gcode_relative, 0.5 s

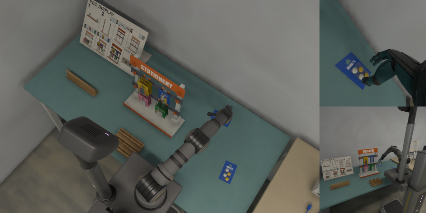R 668 -60 814, 1 -9 -100, 99 10 0, 48, tips 12 9 104, 20 70 105, 5 69 105. Base. Camera -176 -153 2453, 37 23 -90, 59 -80 4

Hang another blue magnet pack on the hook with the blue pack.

G91 G1 X-0.8 Y-0.7 Z-25.5 A0.0 B0.0 C0.0 S47.7
